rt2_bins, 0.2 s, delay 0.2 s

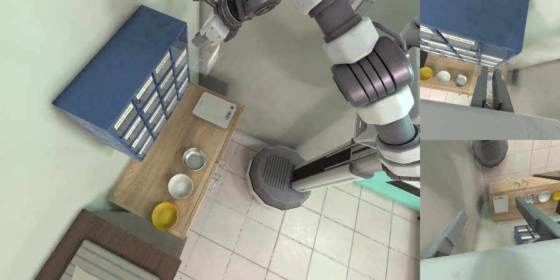R 366 -93 1454, 0 0 -100, 0 100 0, 104. L 741 100 1391, 60 -6 -80, -10 -100 0, 12. Camera 576 525 1808, 6 -35 -93, -94 -33 6

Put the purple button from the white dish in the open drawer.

0 128 128 128 128 128 128 0 134 127 109 129 135 128 235
